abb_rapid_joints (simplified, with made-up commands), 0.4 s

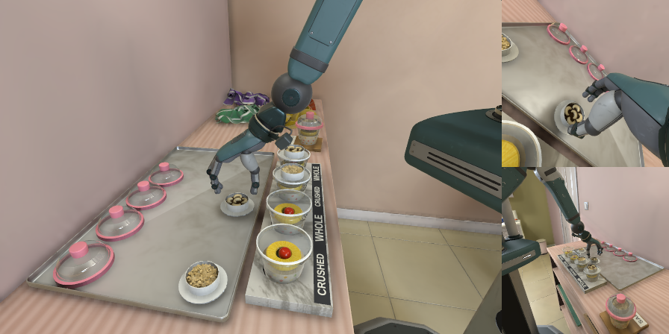R joints -64 38 118 -13 0, 279 484 60, 0 0 -100, 44 90 0, 65, tips 15 7 125, 21 87 126, 4 87 125. Torso joints 699. Base. Camera -215 596 375, 85 -25 -46, -30 -95 -2
MoveAbsJ [-64.0,38.0,117.7,-12.6,-0.1], v10, fine, tool0;
g_MoveTo 65.0;
Set_thumb [14.8,7.1,124.5];
Set_index [21.4,87.2,125.7];
Set_middle [3.8,87.0,125.3];
Set_torso [698.5];
Set_base [0.0,0.0,0.0];

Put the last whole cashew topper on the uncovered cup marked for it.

MoveAbsJ [-64.0,38.8,117.6,-13.4,0.0], v10, fine, tool0;
g_MoveTo 65.4;
Set_thumb [14.9,6.8,124.5];
Set_index [21.5,87.3,125.7];
Set_middle [3.8,87.2,125.3];
